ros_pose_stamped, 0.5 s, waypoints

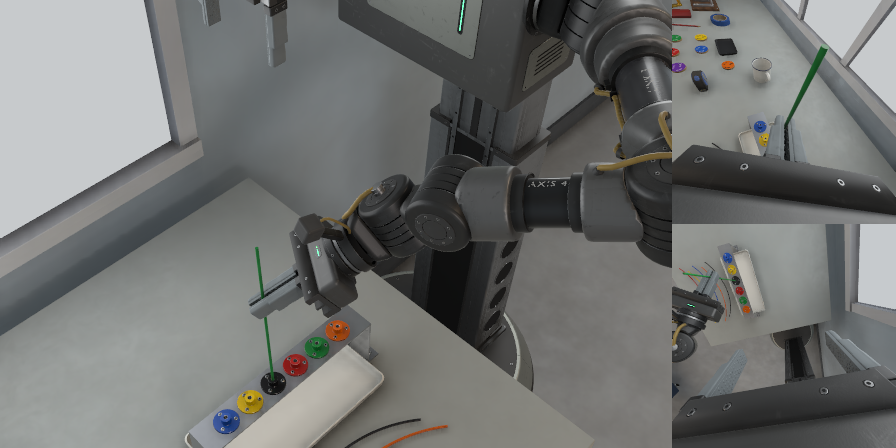R 457 -9 522, 0 0 -100, 0 -100 0, 110. L 602 166 283, 69 -43 -58, -54 -84 -2, 3. Camera 960 657 1078, -48 -48 -73, -71 70 0
right_pose: {position: {x: 0.4572, y: -0.0088, z: 0.5223}, orientation: {x: 1.000, y: 0.000, z: 0.000, w: 0.000}}
right_gripper: {position: 0.1100}
left_pose: {position: {x: 0.6021, y: 0.1657, z: 0.2830}, orientation: {x: 0.852, y: -0.255, z: 0.441, w: 0.122}}
left_gripper: {position: 0.0029}

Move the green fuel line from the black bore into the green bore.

right_pose: {position: {x: 0.4574, y: -0.0087, z: 0.5222}, orientation: {x: 1.000, y: 0.000, z: 0.000, w: 0.000}}
left_pose: {position: {x: 0.5524, y: 0.1693, z: 0.3425}, orientation: {x: 0.851, y: -0.250, z: 0.444, w: 0.131}}
left_gripper: {position: 0.0001}
